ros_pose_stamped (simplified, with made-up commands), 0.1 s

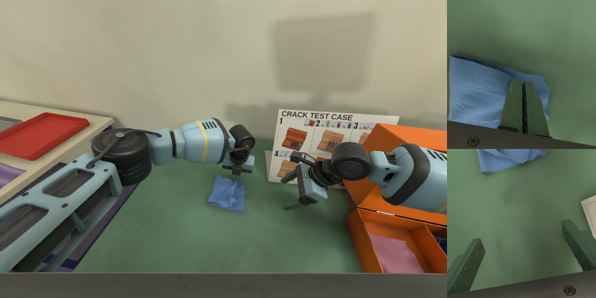R 403 -207 100, 11 42 -90, 97 -23 1, 90. L 508 -52 37, 0 1 -100, -20 -98 -1, 2. Base. Head 0 44. Camera 147 0 550, 72 0 -70, 0 -100 0
right_pose: {position: {x: 0.4028, y: -0.2071, z: 0.1002}, orientation: {x: -0.764, y: -0.605, z: -0.178, w: 0.134}}
right_gripper: {position: 0.0898}
left_pose: {position: {x: 0.5075, y: -0.0520, z: 0.0374}, orientation: {x: -0.995, y: 0.102, z: 0.002, w: 0.006}}
left_gripper: {position: 0.0021}
base: {forward: 0.0000, left: 0.0000, turn_left: 0.000}
head: {pan: 0.001, tilt: 0.769}

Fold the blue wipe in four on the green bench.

left_pose: {position: {x: 0.5052, y: -0.0572, z: 0.0333}, orientation: {x: -0.994, y: 0.107, z: 0.002, w: 0.005}}
left_gripper: {position: 0.0000}
head: {pan: 0.001, tilt: 0.770}
